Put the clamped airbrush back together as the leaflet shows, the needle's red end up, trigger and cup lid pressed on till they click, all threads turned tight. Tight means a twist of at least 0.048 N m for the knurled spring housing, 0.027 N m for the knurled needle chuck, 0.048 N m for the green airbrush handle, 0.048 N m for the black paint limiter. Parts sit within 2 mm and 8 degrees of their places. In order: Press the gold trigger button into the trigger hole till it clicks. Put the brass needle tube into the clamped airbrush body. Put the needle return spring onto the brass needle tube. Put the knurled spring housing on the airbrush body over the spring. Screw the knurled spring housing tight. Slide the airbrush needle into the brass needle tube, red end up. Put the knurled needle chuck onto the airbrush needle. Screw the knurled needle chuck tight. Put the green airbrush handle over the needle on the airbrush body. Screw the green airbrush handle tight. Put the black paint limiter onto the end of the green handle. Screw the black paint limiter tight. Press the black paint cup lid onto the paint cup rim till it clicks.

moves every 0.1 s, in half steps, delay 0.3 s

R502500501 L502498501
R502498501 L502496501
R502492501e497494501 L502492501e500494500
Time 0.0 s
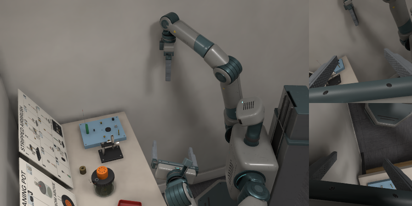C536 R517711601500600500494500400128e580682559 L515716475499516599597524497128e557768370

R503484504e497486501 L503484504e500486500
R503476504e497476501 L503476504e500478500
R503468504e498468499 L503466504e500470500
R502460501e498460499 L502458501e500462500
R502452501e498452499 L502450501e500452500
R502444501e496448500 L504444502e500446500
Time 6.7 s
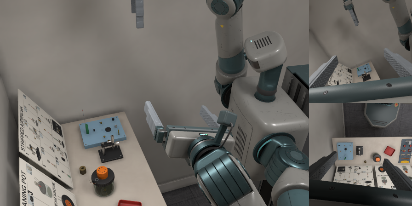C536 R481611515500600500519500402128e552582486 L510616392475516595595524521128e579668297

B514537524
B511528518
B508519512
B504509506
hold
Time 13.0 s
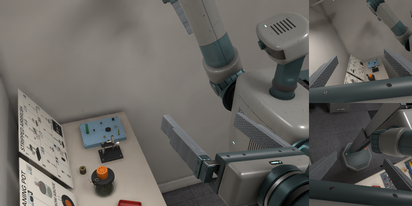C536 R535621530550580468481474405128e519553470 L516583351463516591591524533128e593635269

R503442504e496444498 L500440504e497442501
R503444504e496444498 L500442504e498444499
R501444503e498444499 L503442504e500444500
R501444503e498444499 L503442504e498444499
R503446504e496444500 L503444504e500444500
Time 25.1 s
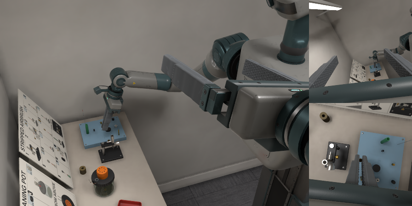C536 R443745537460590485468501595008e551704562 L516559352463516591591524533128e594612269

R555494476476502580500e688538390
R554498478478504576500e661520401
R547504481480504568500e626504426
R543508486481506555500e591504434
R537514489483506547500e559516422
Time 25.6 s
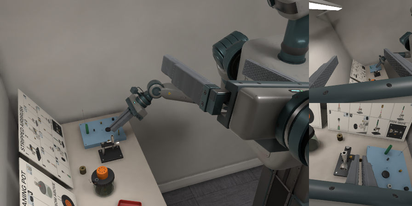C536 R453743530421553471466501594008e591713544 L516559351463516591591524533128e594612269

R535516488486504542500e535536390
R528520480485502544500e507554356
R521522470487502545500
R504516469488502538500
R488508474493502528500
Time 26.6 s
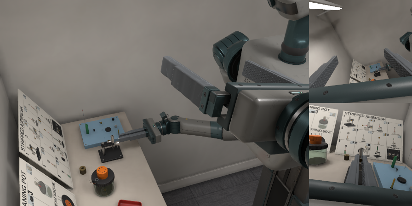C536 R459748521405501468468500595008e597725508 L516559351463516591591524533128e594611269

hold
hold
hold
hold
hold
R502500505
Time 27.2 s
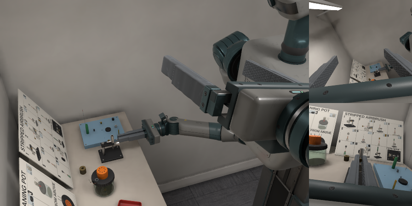C536 R458748521405500468468500595008e596725507 L516559351463516591591524533128e594612269

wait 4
R499500502
R496500500
R494500499
R494498499
R494498499
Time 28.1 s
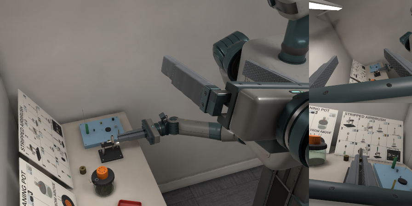C536 R458748521405500468468500595008e596725508 L516559351463516591591524533128e594612269

R494498499
R494500499
R494500499
R494500499
R494500499
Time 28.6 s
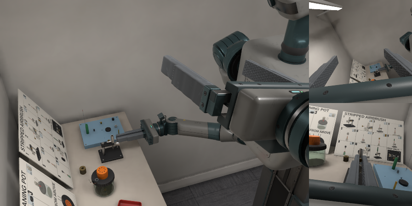C536 R456748521405500468468500595008e595726508 L516559351463516591591524533128e594612269

R494500499
R491500500
R491500500
R489500499
hold
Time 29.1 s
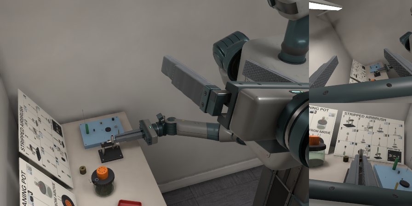C536 R455748520405500468468500595008e594726508 L516559351463516591591524533128e594612269

hold
hold
hold
hold
R499500502
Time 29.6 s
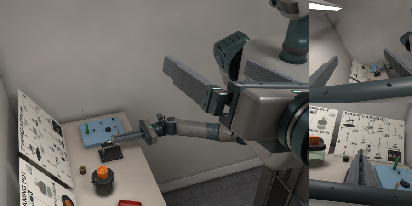C536 R455748520405500468468500595008e593726508 L516559351463516591591524533128e593612269

R504500504
R506500505
hold
hold
hold
hold
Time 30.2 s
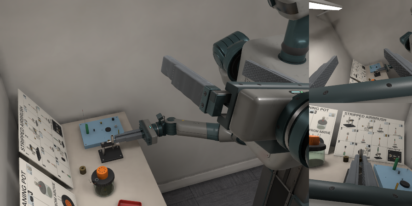C536 R455748520405500468468500595008e594726508 L516559351463516591591524533128e594612269

hold
hold
R501500503
hold
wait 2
R501500503
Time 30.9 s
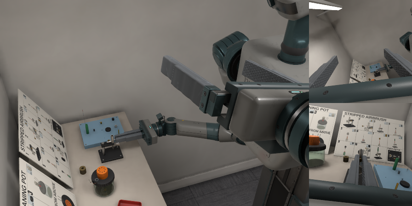C536 R455748520405500468468500595008e594726508 L516559351463516591591524533128e594612269

hold
hold
hold
R501500503500500500511
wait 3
R507498504
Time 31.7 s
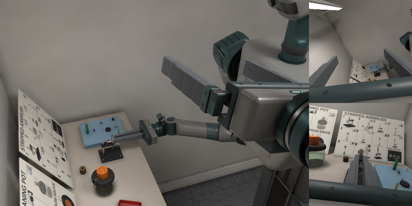C536 R455748520405500468468500595019e594726508 L516559351463516591591524533128e594612269

R524500510499500497500
R546500520501502489500
R560502537504504473500
R563502549508506457500
R545500549508506453500
R522498545506506456500e542410666
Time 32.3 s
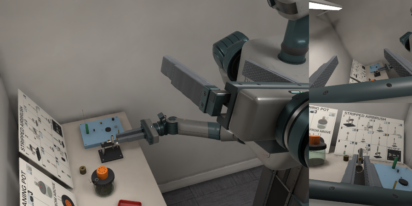C536 R459748522405503469469501595019e600723511 L516559351463516591591524533128e594612269

R506494537505506462500e510430632
R496492534506506465500
R489492535506508461500e473484549
R484494541509510455500e454510522
R478498549512514450500e428526514
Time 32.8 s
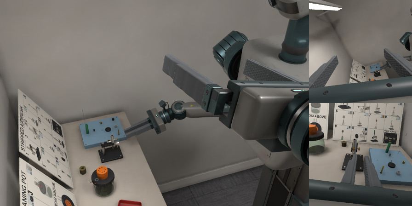C536 R466748531410533473473504596019e609708539 L516559351463516591591524533128e593612269

R469502558513518442500e397530523
R462506564516522436500e369524540
R457510564517522439500
R461514556517520448500
R473522540512516463500
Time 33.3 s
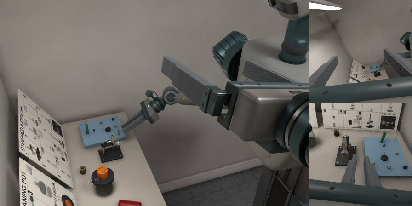C536 R461748538424563482481505598019e594712545 L516559351463516591591524533128e593612269

R487524522507510477500
R496518512
hold
hold
hold
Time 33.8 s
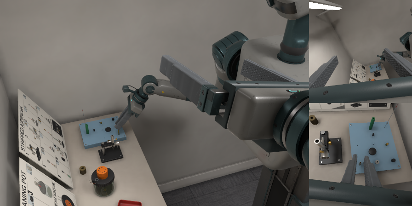C536 R455752547444583496493501600019e575712551 L516559351463516591591524533128e594611269

hold
R498506499
R499514497
R499520497
R500524500
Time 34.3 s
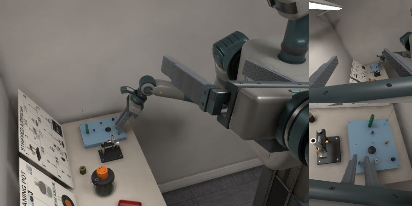C536 R454753547446584496494500600019e575712551 L516559351463516591591524533128e594612269

R500524500
R500522500
R500516500
R502512501
hold
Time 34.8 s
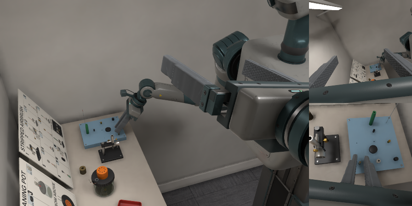C536 R454757547445584496493500600019e575713549 L516559351463516591591524533128e594612269

R502502501501500503500
R502500501
hold
R502500501500500500500
R502500501500500500481
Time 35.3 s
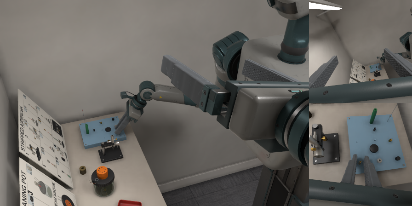C536 R454759547445583496493500600019e575714548 L516559351463516591591524533128e594612269

hold
hold
hold
hold
hold
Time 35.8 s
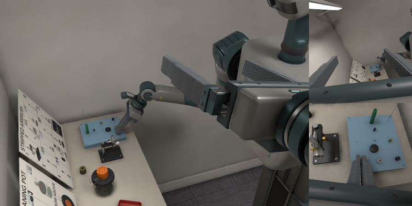C536 R454759547445583497493500600003e575714548 L516559351463516591591524533128e594612269

R502476501
R503450499
R500416491500498500500
R498394477
R493386452
R489394428498498499500
R485410403498496499500
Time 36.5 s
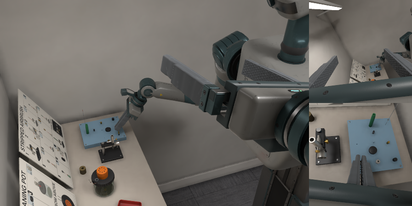C536 R454751546445583496493500600003e574712552 L516559351463516591591524533128e594612269

R485428390
R488452394
R489472410
R495494439
R496510467
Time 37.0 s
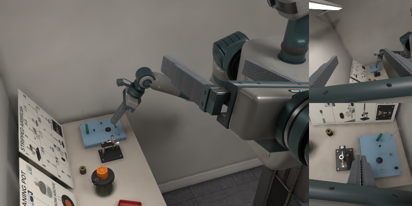C536 R451732529445583495492500600003e561713551 L516559351463516591591524533128e594612269

R500514487
R500512496
hold
hold
hold
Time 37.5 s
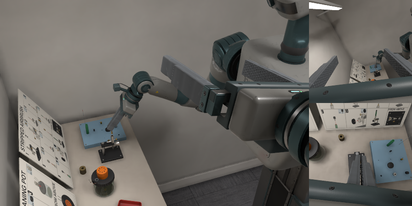C536 R450732519445583495491500600003e558715548 L516559351463516591591524533128e594611269

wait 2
R501502503
R501504503
R501506503
R501506503
R502506501
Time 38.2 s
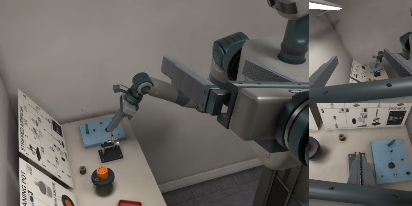C536 R450733519445583495491500600003e558715547 L516559351463516591591524533128e594612269

R502508501
R502508501
R502508501
R502508501
R502512501e506506492
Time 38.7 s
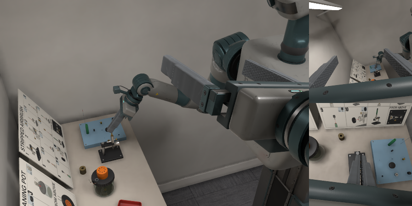C536 R450734519445583495491500600003e559715547 L516559351463516591591524533128e594612269

R502514501e506506492
R502514501e506506492
R501514503e507504495
R501514503e507504495
R502512501e506502496
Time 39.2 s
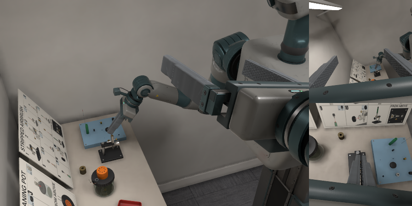C536 R450737519445583495491500600003e560716546 L516559351463516591591524533128e594612269

R502508501e504502496
R502506501e501502498
Re501502498
hold
hold
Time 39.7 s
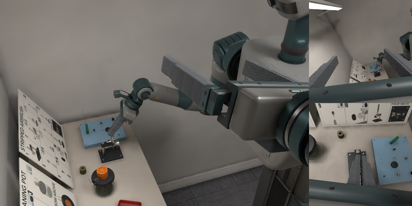C536 R450739519445583495491500600003e562717545 L516559351463516591591524533128e594611269

hold
R501500503500500500500
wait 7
R502500501500500500512
hold
hold
hold
R502492501
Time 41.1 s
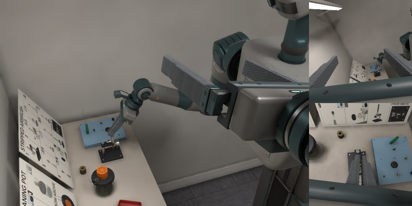C536 R450739519445583495491500600015e562717545 L516559351463516591591524533128e594612269

R501474503500498500500
R497454505
R488444521500494500500
R474448539498490499503
R455476564497486501500
R438508583499482502500
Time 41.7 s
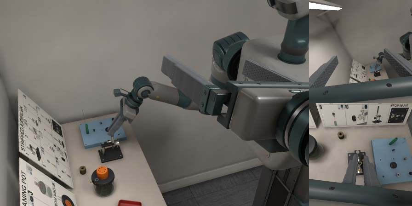C536 R450735519445583495490500600015e559715547 L516559351463516591591524533128e594611269

R429538594498478504500
R427556598498474504500e478468536
R430572595499474506500
R433580590499474506500
R440588584499478506500
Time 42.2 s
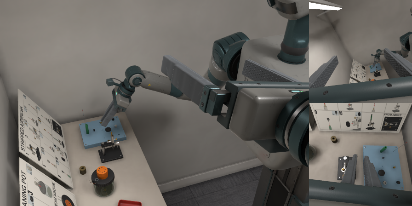C536 R439734533446583487479501598018e553707557 L516559351463516591591524533128e594611269

R447590574500480504500
R462582555500486504500
R479566534
R491542518
hold
